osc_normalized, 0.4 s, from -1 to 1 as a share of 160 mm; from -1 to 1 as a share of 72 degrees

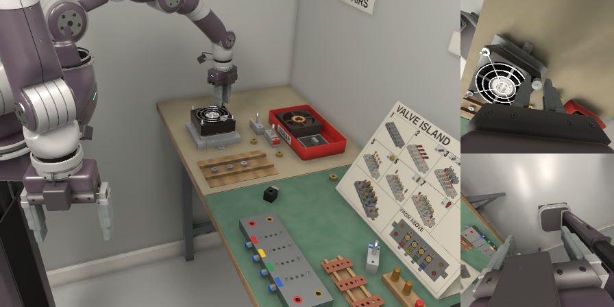R 218 -343 300, 0 0 -100, -100 -6 0, 94. L 446 526 100, 0 1 -100, 72 69 0, 27. Base. Camera 452 -876 799, 2 84 -55, 100 0 2

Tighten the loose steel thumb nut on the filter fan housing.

[0.000, 0.000, 0.000, 0.000, 0.000, 0.000, -1.00, -0.001, -0.001, -0.002, -0.001, -0.005, 0.708, 0.44, 0.000, 0.000, 0.000]
